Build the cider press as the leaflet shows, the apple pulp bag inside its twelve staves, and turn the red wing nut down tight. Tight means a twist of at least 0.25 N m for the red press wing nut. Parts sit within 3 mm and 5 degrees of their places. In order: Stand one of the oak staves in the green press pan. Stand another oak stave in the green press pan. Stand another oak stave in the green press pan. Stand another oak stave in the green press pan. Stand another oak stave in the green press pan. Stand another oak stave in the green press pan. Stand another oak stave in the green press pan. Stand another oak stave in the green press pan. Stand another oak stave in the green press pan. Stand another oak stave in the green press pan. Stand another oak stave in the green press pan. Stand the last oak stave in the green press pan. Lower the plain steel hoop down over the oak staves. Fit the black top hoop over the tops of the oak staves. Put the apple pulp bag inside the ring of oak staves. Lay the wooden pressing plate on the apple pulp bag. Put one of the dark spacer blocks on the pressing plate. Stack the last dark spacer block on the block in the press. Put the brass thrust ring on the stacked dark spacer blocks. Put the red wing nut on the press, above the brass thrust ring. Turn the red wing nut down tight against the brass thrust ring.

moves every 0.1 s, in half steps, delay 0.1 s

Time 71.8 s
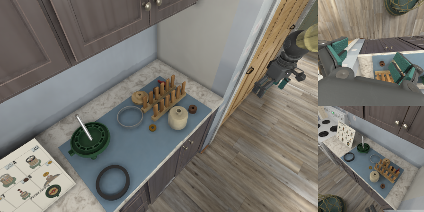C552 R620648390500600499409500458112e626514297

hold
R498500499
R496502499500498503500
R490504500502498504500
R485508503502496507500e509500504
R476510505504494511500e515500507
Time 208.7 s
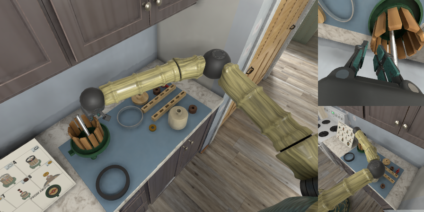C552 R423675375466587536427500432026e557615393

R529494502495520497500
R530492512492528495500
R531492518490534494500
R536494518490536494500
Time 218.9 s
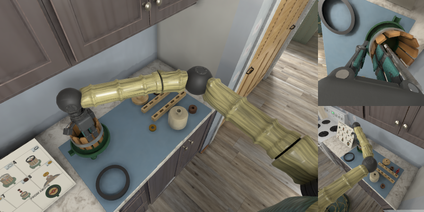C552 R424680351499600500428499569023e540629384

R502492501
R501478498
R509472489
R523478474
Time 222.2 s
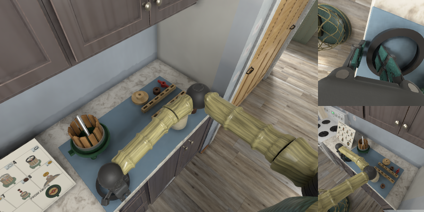C552 R459721301500600500428500569038e545653385

hold
hold
hold
hold
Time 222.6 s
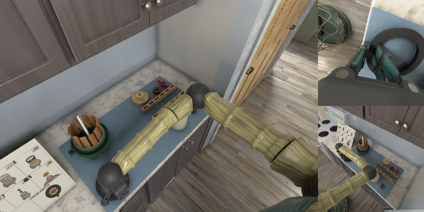C552 R459721301500600500428500569019e545653385

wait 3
R500484500
R502464501
R502434504
R503412507e502456508
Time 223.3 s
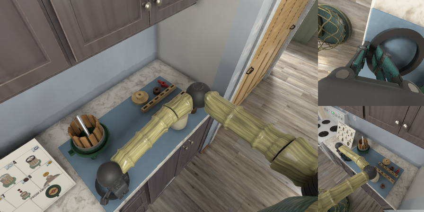C552 R459718301500600500428501569019e545651386

R502398511502500501500e505452510
R502398515
R502396520502500501500
R499396523502500501500
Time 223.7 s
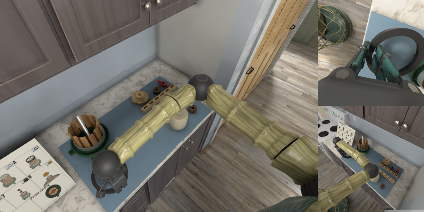C552 R460697303500600500428500569019e546640388

R493398529503500502500e509446508
R488402537505500503500e512448507
R483408546506500506500e513446506
R476412553506500506500e516450508
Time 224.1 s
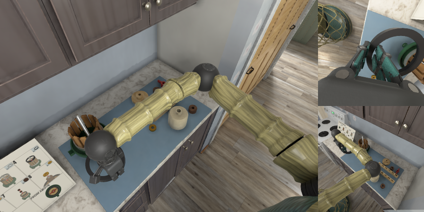C552 R459676310498600502428497569019e549628390

R467420560507500507500e511456505
R458430563511502509500
R443448563515502514500
R430460562517500518500
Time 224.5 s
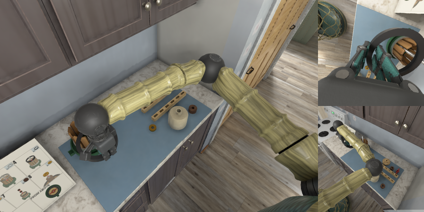C552 R453660321494600505428492569019e551618391

R420480548520498520500e482480484
R411500531524500525500e469494478
R408522508525500528500
R411536484525500528500
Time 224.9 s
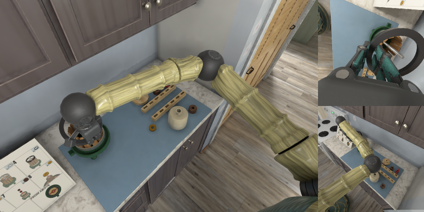C552 R437654333482597518430475567019e547613387

R424546466524500525500
R441544463521498523500
R464536475515498517500
R487526494511500512500
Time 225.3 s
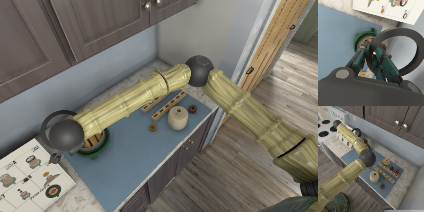C552 R418662329464586535438450560019e537614380

R516516524505500508500e522516521
R537508547502500504500
R550502563
R553500562500500500500
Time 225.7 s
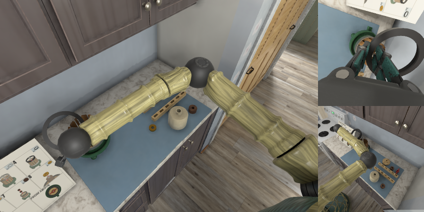C552 R419666331459582539441443557019e540616383

R541500552497500498500e553506536
R526502538494500494500e535508522
R508506524491500487500e512506507
R496506514485500483500e492510497
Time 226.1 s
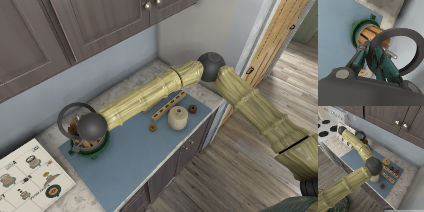C552 R428667344460583538440445558019e552617391

R489510510481500481500e485512493
R489512510481500481500
R489512510481500481500
R488508511480500480500
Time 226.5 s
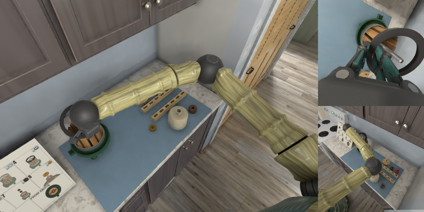C552 R427670347474593525433463564019e549620390

R489508510481500478500
R489510510482500479500
R489510510483502482500
R490508508484502485500
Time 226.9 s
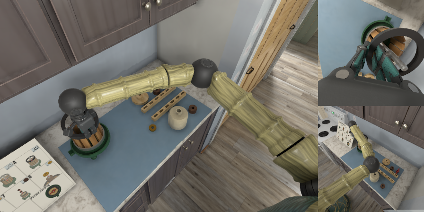C552 R425672350489599510428485568019e544622386

R494502506489500488500
R495498504495500492500
R497498501499500497500
hold
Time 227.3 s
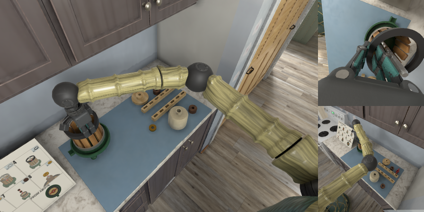C552 R423673352500600501428499570019e540624383

R502500501
R502500501500500500500
hold
hold
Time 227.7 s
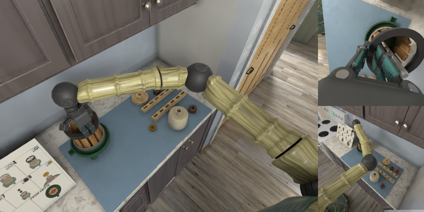C552 R423674352500600500428500569019e540624383

R501502498
R502508501
R502510501500500500500
R500510500
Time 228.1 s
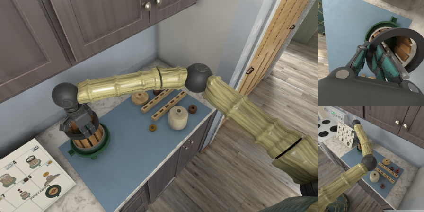C552 R423675352500600500428500569019e540625383

R499512497
R501514498
R500514500
R500512500e502512501
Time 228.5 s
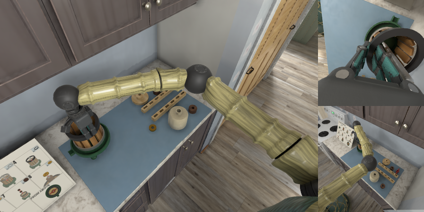C552 R423678352501600500428500569019e540626383

R501506498e499512502
R501502498
hold
hold
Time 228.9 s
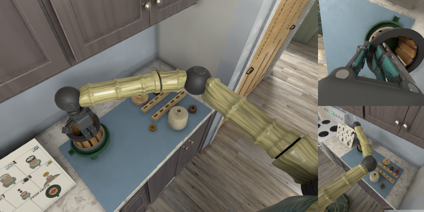C552 R423679352501600500428501569019e540628383

hold
hold
R500498500500500500515
hold
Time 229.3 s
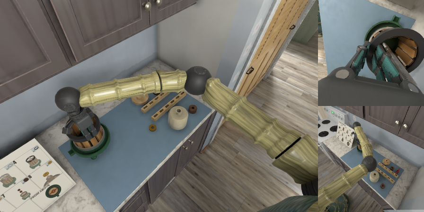C552 R423680352501600500428501569019e540628383

hold
hold
hold
R501488498
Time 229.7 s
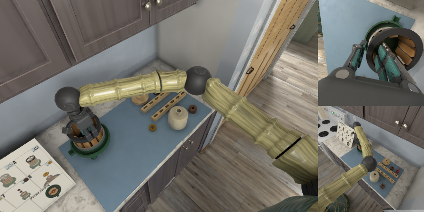C552 R423680352501600500428501569034e539628383

R503474495
R514474485
R528482475500500500517
R540490474499504502500
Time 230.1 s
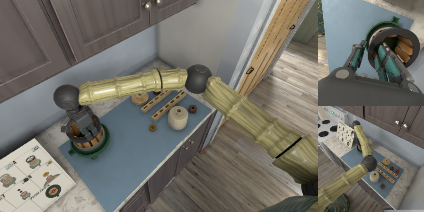C552 R424676351500600500428500569034e540626384

R550494482496508502500
R557500503493514507500
R565504525490522512500
R572506539487528513500
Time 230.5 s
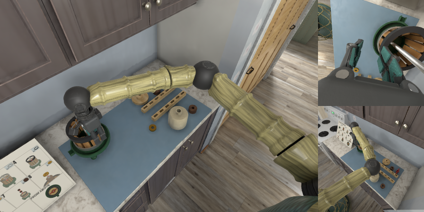C552 R433675347498600499431500572051e550626390

R578506542486530515500
R578508542488530516500e617540551
R578508542489530517500e617538543
R578508542492530516500e617530536
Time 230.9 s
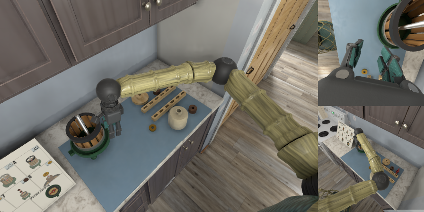C552 R449676355486599492447500585051e573632402

R578506542492530516500
R576506544493530519500
R576506544493530519500
R578506542495530518500
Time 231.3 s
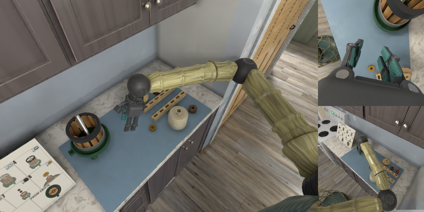C552 R467677366469595491471500596051e599637409

R576506541497530519500e623516504
R576506541497530519500e624518498
R578506542498530518500e619512492
R576506544500530519500e622506487
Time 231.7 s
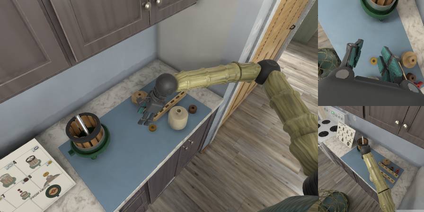C552 R484679375454589497494500600051e626640410

R576506544502530520500e619502481
R576506544503530518500e617498477
R578504542504530519500e611496471
R576506541504530519500e609494467
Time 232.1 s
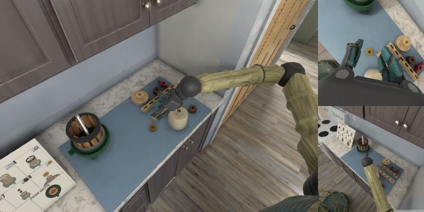C552 R499680384443582508514500599051e652641406

R575504543505530518500e601492464
R571504541506528516500e592492463
R565506536506526516500
R548518528507520511500
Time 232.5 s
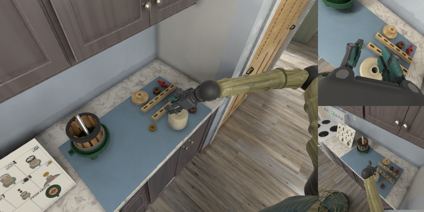C552 R518681395436572527538500592051e674639399

R531528518505512508500
R515528510502506504500
R507522504
R500514500
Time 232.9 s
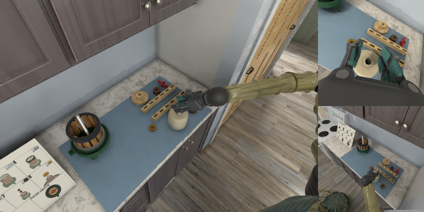C552 R526686399434567535548500588051e683638394

hold
hold
R500500500
hold
hold
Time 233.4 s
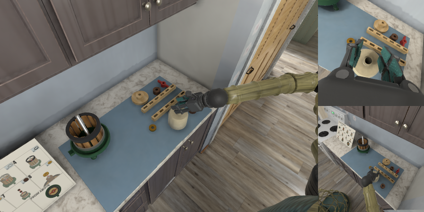C552 R526688400435567536548500588051e683639394

hold
R499508502
R498518503
R499530502
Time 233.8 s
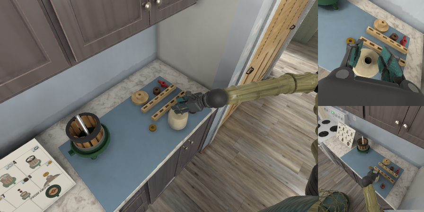C552 R526689400435567536548500588051e683639394

R500534500
R501528498
R499518497
hold
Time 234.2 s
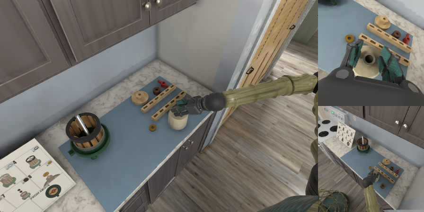C552 R526696400435567536548500588051e682640394

R500502500
R500500500
R498500499500502500460
R498500499500502500460
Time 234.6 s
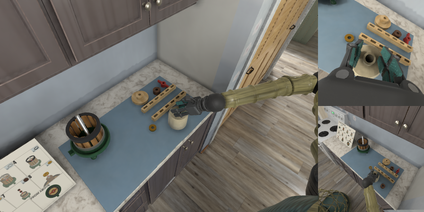C552 R526696400435567536548500588051e682641394

R498500499500500500460
R501498498500500500460
R499498497
hold
hold
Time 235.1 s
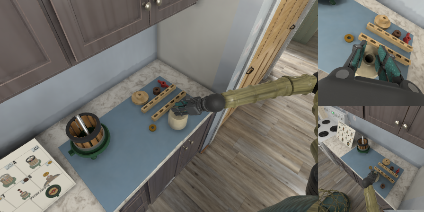C552 R526697401435567536549500587033e682641394

hold
R499482497
R495464497
R479444492502500501500
R462432481502502504500e463504517
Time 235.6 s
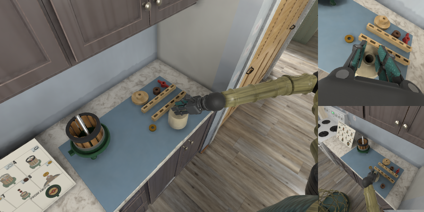C552 R526694401435567536549500587033e682640395

R439430473504506505500e434520529
R420434469505506508500e411524536
R413434466505506508500e395520538
R414434464503508507500e389514536
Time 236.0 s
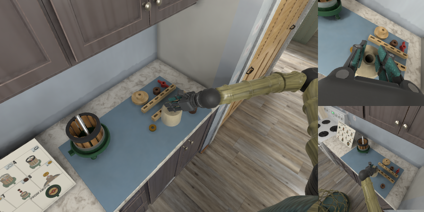C552 R514680396435565539551500586033e669643401

R415434463505508508500e387506533
R414434464505506508500e386502527
R415436465503506507500
R415436465505508508500
